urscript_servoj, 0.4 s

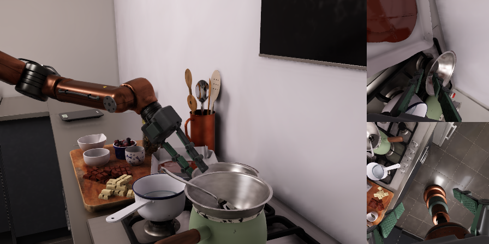R joints 99 35 -71 80 -78 97 -114, 510 25 1312, 0 0 -100, 0 -100 0, 138. L joints 24 53 -23 82 50 -46 100, 722 514 1008, 68 -8 -73, 72 -8 69, 30. Torso joints 592. Camera 1047 -319 1388, -38 89 -27, 92 39 -2
servoj([1.7320, 0.6108, -1.2443, 1.3905, -1.3529, 1.6909, -1.9865]) # right
rq_move(0) # right
servoj([0.4204, 0.9208, -0.4050, 1.4239, 0.8762, -0.8019, 1.7537]) # left
rq_move(199) # left
set_torso([0.592])

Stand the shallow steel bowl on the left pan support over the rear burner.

servoj([0.3965, 0.9435, -0.3884, 1.4716, 0.8766, -0.8185, 1.7723]) # left
